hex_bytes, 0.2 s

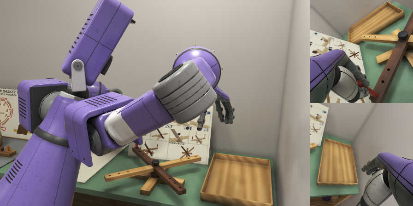R 182 318 935, 0 100 0, 76 0 65, 96, tips 15 -12 123, 21 106 124, 4 106 125, -13 107 122. L -91 550 1439, 0 100 4, -100 -1 10, 3, tips 15 -35 124, 24 -50 125, 6 -56 125, -10 -43 56. Base. Camera 699, 0 26 97, 100 0 0

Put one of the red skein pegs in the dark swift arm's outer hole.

8008008008008008000008008008008008008008008008008008008007FF8017F6800800800FFF7F285F81A80E7E48018017C081A800800800800800800
